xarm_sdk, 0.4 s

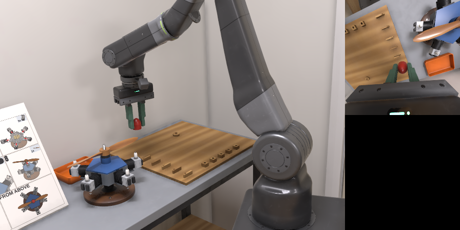R 508 -155 964, 0 -1 -100, 64 77 -1, 26. Base. Camera -26 988 1424, 32 -89 -33, -94 -32 -6
arm.set_servo_cartesian([507.6, -155.3, 963.7, -179.6, 0.2, 140.0])
arm.set_gripper_position(200)
base.move(0.0, 0.0, 0.0)

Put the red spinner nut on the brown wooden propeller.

arm.set_servo_cartesian([519.9, -42.7, 990.1, -180.0, -0.1, 160.5])
arm.set_gripper_position(2)
